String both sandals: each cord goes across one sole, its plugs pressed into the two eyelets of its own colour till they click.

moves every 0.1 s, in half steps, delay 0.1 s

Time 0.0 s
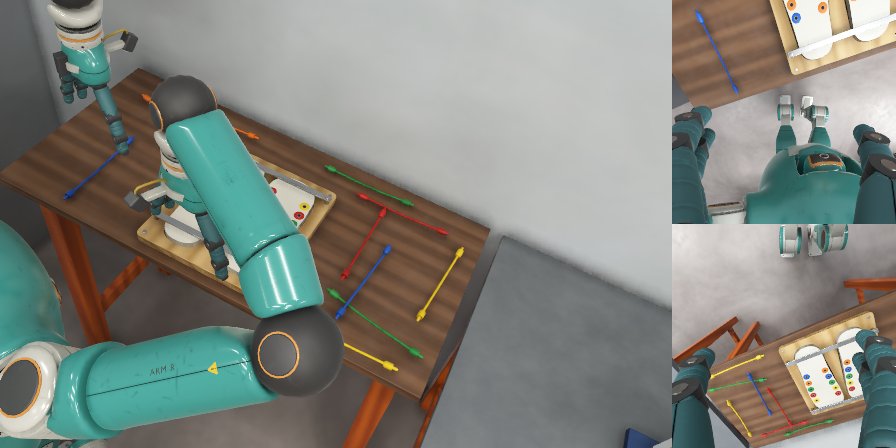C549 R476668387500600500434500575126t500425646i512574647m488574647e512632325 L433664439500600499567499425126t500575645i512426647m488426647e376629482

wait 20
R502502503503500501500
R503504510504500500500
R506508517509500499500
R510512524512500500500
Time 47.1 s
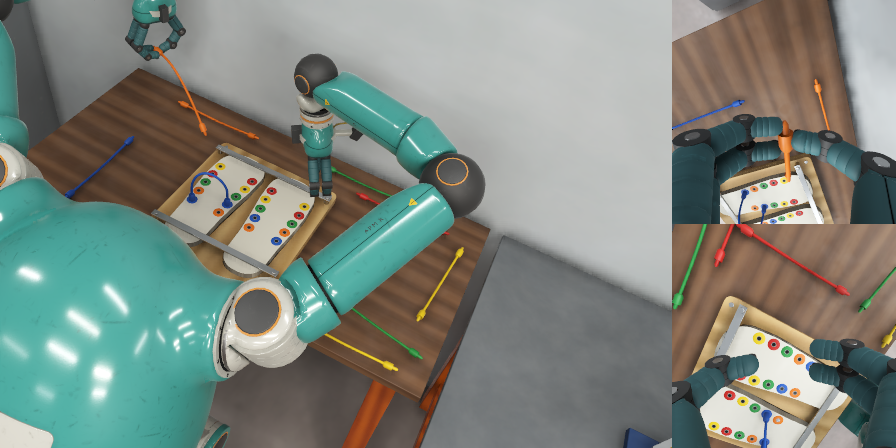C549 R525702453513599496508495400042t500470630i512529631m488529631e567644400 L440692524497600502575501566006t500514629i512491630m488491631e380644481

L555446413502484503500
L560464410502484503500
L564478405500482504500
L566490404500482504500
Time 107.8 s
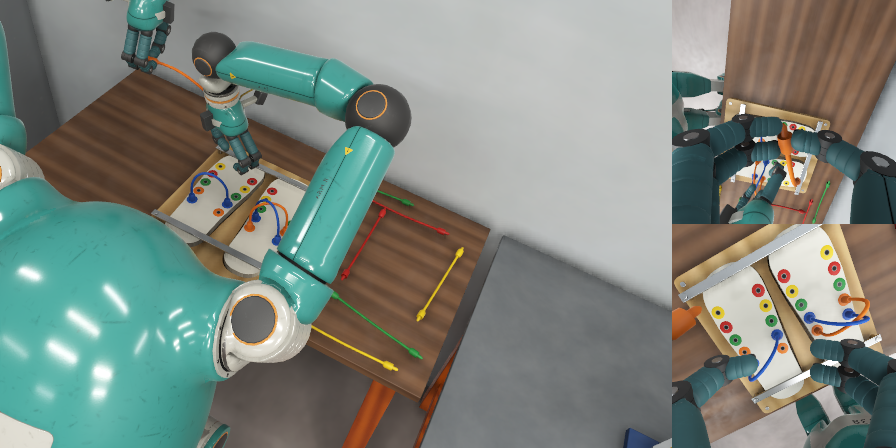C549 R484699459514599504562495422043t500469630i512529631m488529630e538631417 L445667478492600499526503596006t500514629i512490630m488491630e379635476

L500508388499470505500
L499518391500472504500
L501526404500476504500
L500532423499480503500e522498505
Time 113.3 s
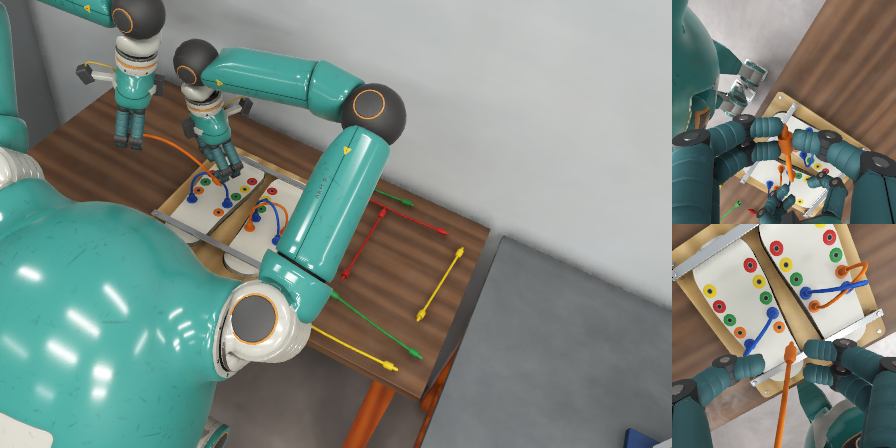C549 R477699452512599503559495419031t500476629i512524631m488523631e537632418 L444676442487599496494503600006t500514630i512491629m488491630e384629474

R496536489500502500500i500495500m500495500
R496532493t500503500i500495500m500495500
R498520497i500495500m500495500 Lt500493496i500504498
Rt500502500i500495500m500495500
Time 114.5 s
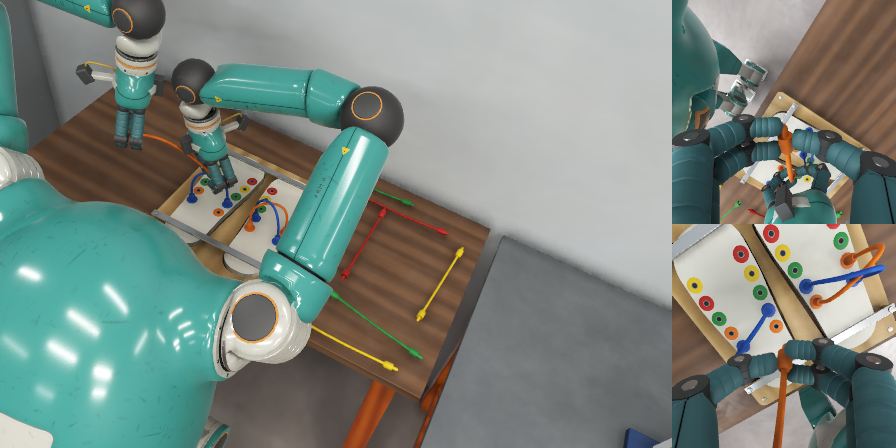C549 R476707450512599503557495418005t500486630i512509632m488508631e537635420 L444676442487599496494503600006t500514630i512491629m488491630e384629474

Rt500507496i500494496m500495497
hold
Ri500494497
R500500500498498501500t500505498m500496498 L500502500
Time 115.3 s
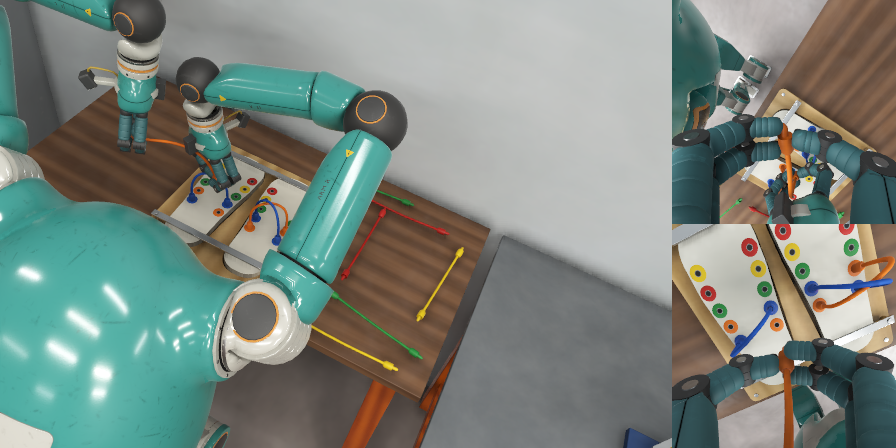C549 R476706451509600501570494429001t500489628i512508631m488506630e539637420 L446680442491599493492507599006t500514630i512491629m488491630e383631475

R502514508491428512500 L525564503479490480500
R501534506491432512500 L525562503480490482500
R501558506489450509500e507550519 L520554502484492484500
R499574503486470504500e496550524 L517544501486494485500
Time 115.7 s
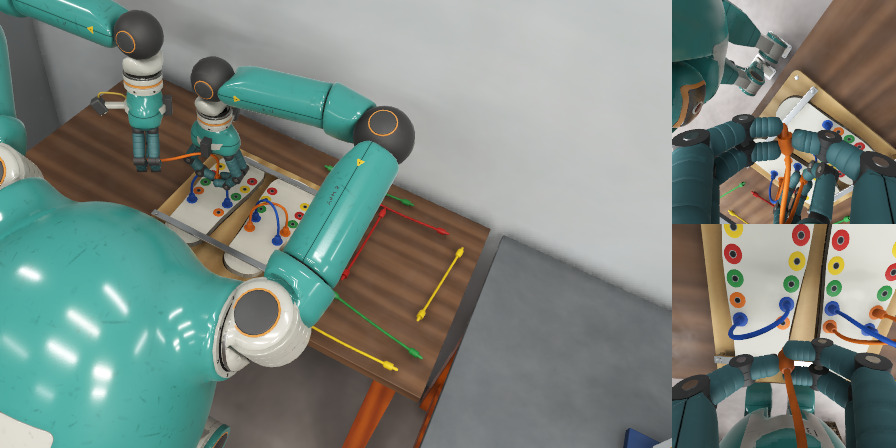C549 R477710453500600497597499474001t500489628i512508631m488506630e544646422 L451693442505597478487523597006t500514630i512491630m488491630e377641479

R498568501482486501500e490544522 L513534502488494488500
R498552501480496502500 L510526501490496492500
R500528500487500501500 L505514501495498496500
R500508500
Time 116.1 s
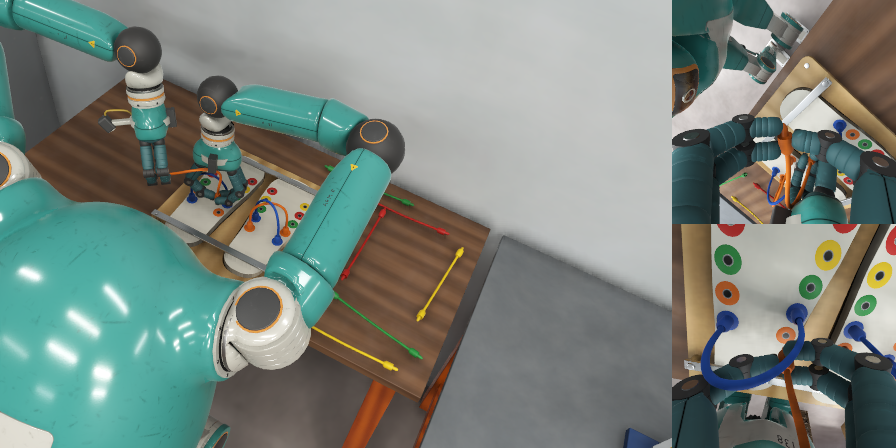C549 R476724453499599484599499488001t500489628i512508631m488506630e542656427 L455701443515594470486532594006t500514630i512491630m488491630e374647480

hold
Rt500505498i500492495m500496498
R500502500 Li500504499m500504499
R503512501497500499500
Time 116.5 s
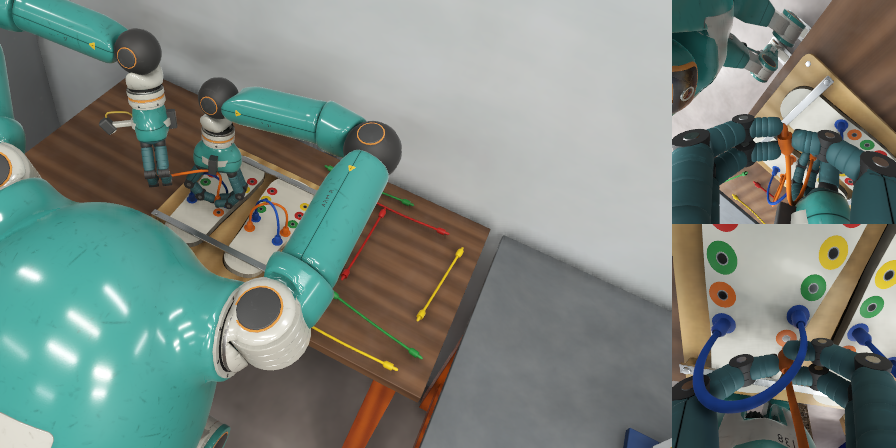C549 R476725453499598482599499488001t500489628i512508631m488506630e542657428 L455701443515594469486533593006t500514630i512491630m488491630e374647480

R503522501
R502520496497500499500t500506497i500494496m500495497
R500516493
R499512494
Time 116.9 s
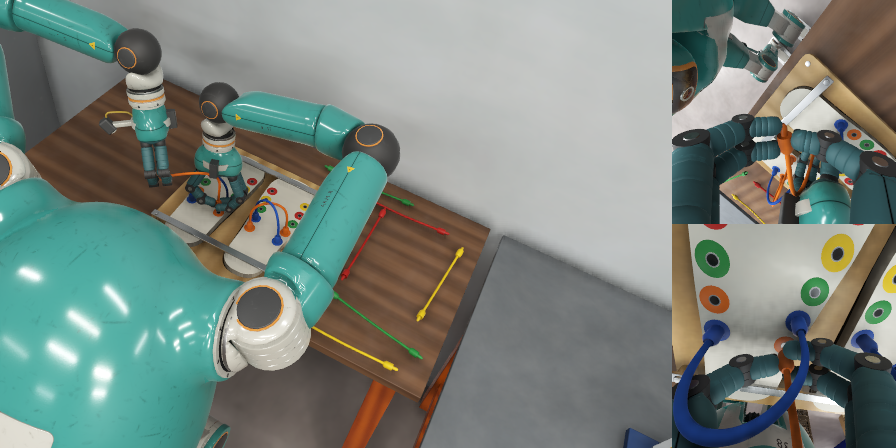C549 R477728453499598480599498488001t500489628i512508631m488506630e542659428 L455701443515594469486533593006t500514630i512490631m488490631e374647480

R497510499
R498510501
R498512501
hold
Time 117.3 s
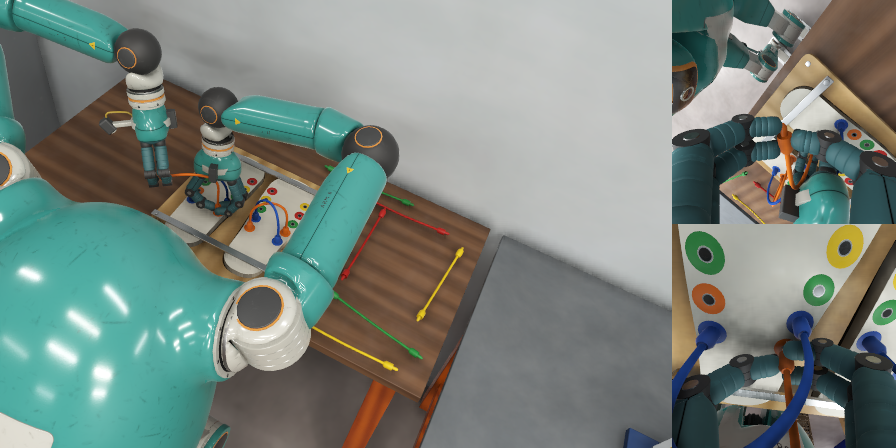C549 R477730452499598480599498488000t500489628i512508630m488505629e542660429 L455701443515594469486533593006t500514630i512490631m488490631e374647480

hold
Li500505497
hold
Ri500494498m500496499
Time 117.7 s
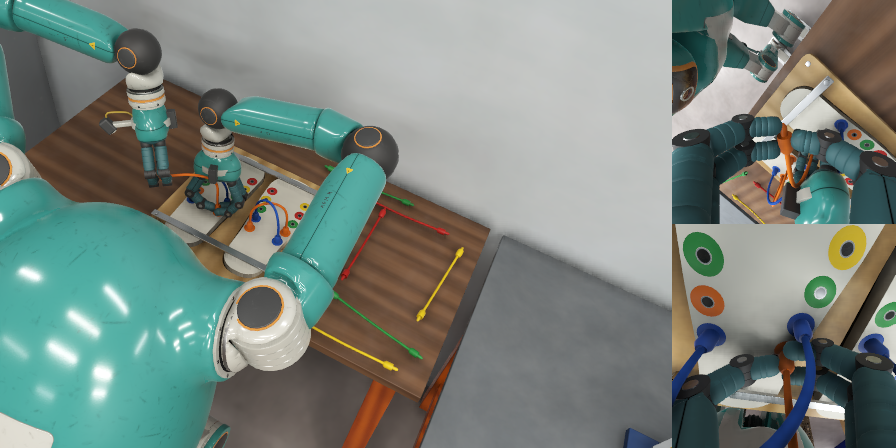C549 R477731453499598481599498488000t500489628i512508630m488505629e541660429 L455701443515594469486533593006t500514630i512490630m488490631e374647480

Rt500503499i500496498m500499499
Rt500499501i500501500m500504501
Rt500497501i500505500m500508501
Rt500496502i500505501
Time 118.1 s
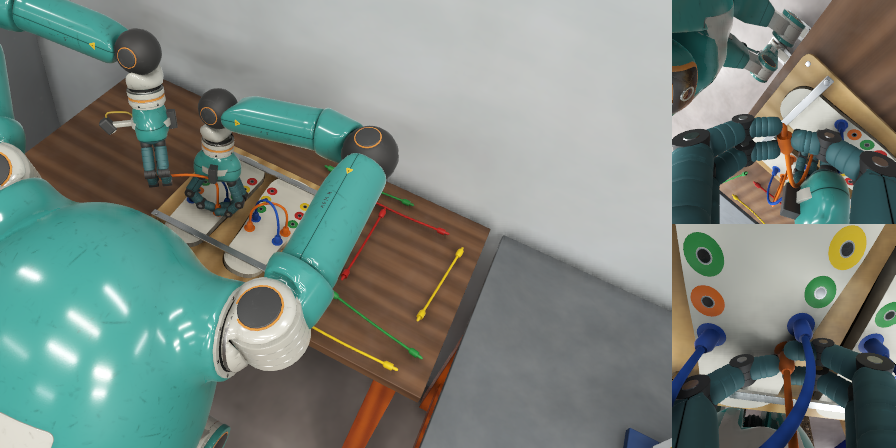C549 R477731453499598481599498488002t500489628i512509630m488506629e541660429 L455701443515594469486533593006t500514630i512491630m488490631e374647480

Ri500505501m500507501
Rm500503501
R500494500504500500500i500501500m500501500
R503486501512500500500m500499500
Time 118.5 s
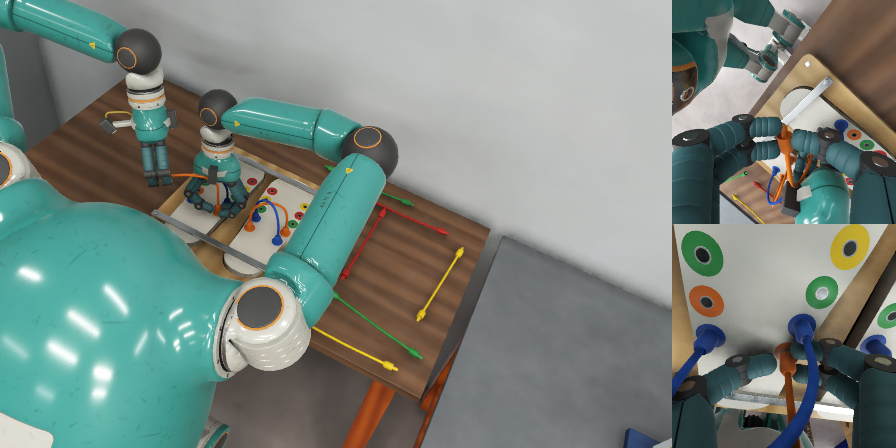C549 R476731452499598480599498488012t500485630i512514631m488514631e541661429 L455701443515594469486533593006t500514630i512491630m488490631e374647480

R504474502523500500500t500501500i500499500
R505466504532500499500
R502476503522500498500
R500492500509500499500
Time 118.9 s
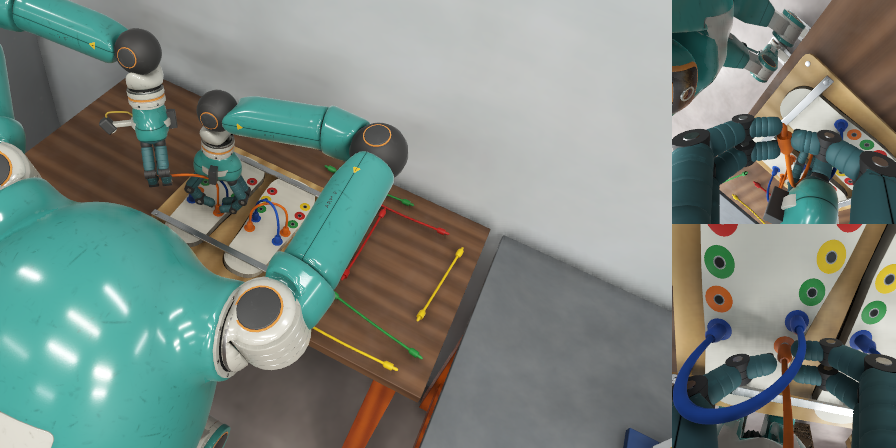C549 R477726453500600496599500488011t500486630i512514631m488513631e545655425 L455701443515594469486533593006t500514630i512491630m488490631e374647480

R500500500
hold
R500498500499500498500t500504500i500496500m500496500
R500498500497500488500t500505500i500495500m500495500
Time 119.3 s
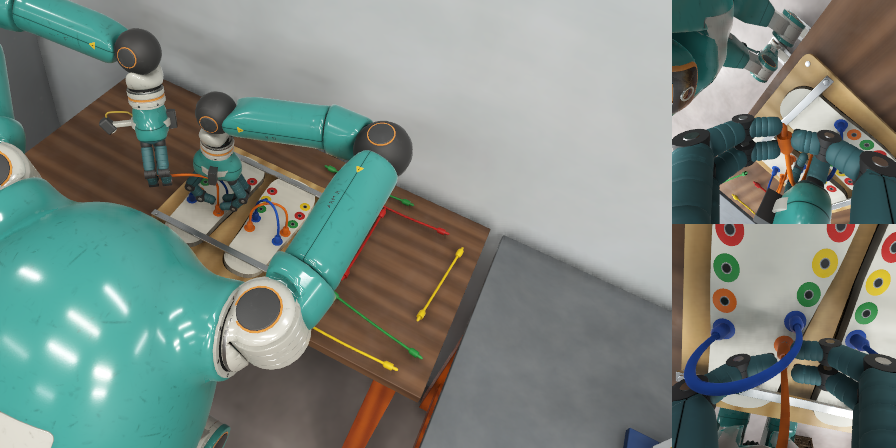C549 R477725453500600500599500488010t500486630i512513631m488513631e545654425 L455701443515594469486533593006t500514630i512491630m488490631e374647480

R498500501498500480500i500495500m500495500
R498500501498500485500t500504500i500495500m500495500
Rt500504500i500495500m500495500
Rt500504500i500495500m500495500 L502500499
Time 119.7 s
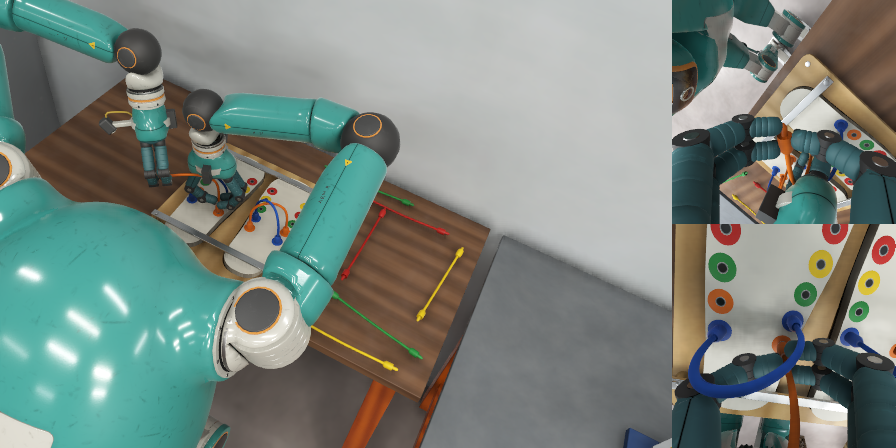C549 R477725453510599498599490488000t500492630i512507631m488507631e539652427 L455701443515594469486533593006t500514630i512491630m488490631e374647480

Rt500504500i500495500m500495500
R500506500t500505500i500495500m500495500
R498514501t500505499
R497522502t500503498i500497498m500498498
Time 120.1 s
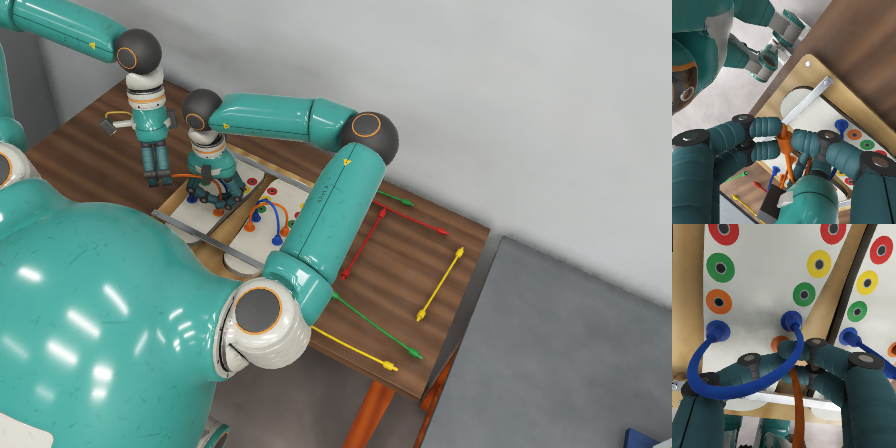C549 R477725453510599499599490488000t500495630i512503632m488503631e539652427 L455701443515594469486533593006t500514630i512491630m488490631e374647480

R496528500t500504496i500494496m500496497
R497534499t500505497i500493495m500494496
R499536498i500493497
R502530499e496508505
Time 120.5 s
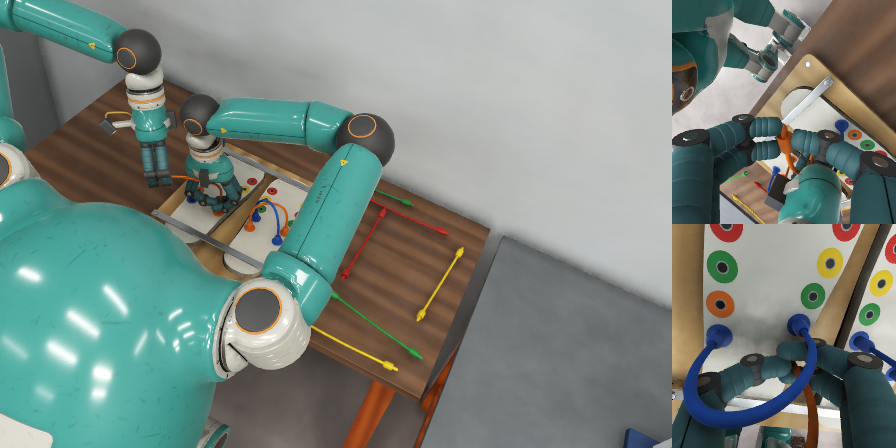C549 R476729454510599499599490488000t500497626i512502630m488501630e538654428 L455701442515594469486533593006t500514630i512491630m488490631e374647480

hold
hold
hold
R504512500i500495499m500496499
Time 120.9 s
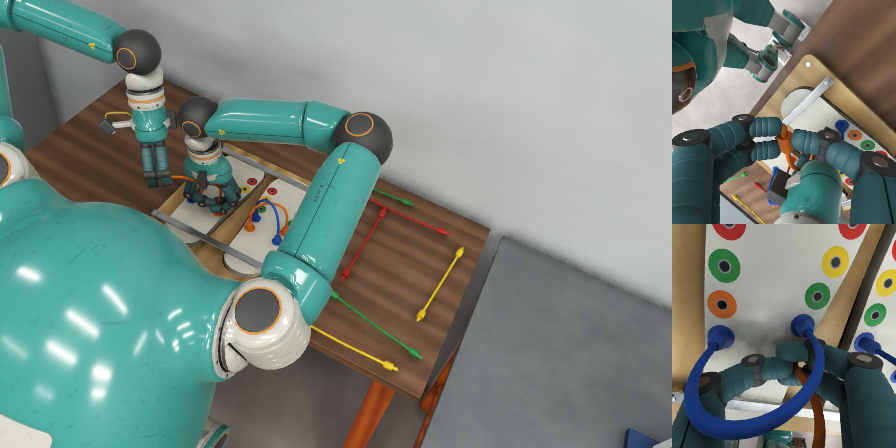C549 R476729454510599499599490488000t500498625i512502629m488501628e537653429 L455701442515594470486533593006t500514630i512491630m488490631e374647480

R504500500498500501500t500497503i500501501m500502501
R509490499500500512500t500486504i500513502m500514502
R513480499502500520500t500480504i500517501m500519501 Lm500505497
R509476499502500515500t500481503i500519500m500517500
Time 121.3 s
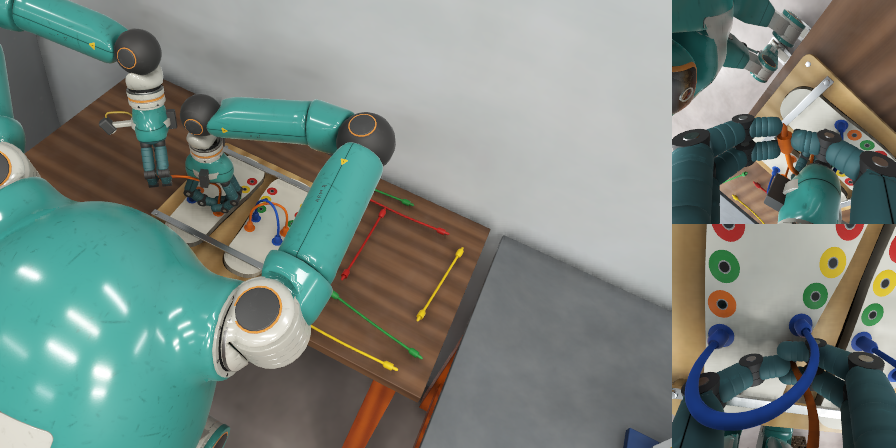C549 R476728454507600499599493488000t500494628i512505630m488504630e540653427 L455701443515594469486533593006t500514630i512491630m488490631e374647480

R502472499501500506500m500513500 L499500503502502499500
R498460504i500507500 L491504517512516500500
R502442511 L486508532524532502500
R515424521500502500500t500499499 L485512544530544503500e512492500
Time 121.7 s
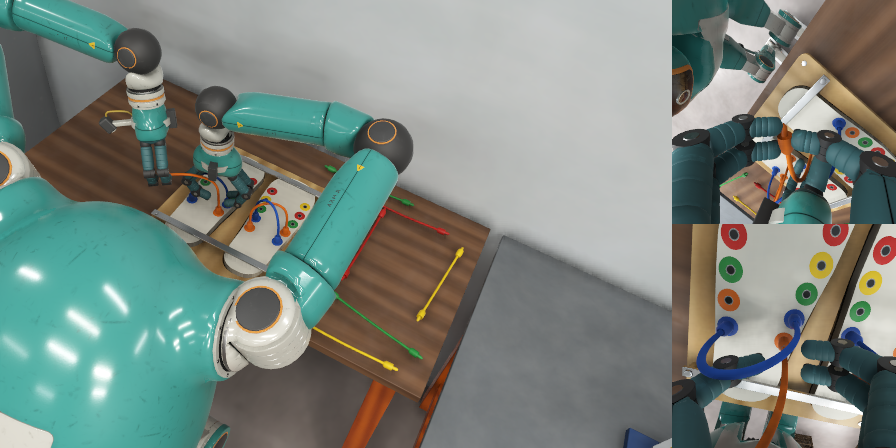C549 R477721454500600500599500488030t500476630i512523630m488522630e545651424 L454702444514595472491529595006t500514630i512491630m488491630e374647480

R533418527500504500500 L483512553534552505500
R554440516498508501500 L485512556532558506500
R569470503498510501500 L493512558526560508500
R565490496499510498500e541492464 L507510561518562506500
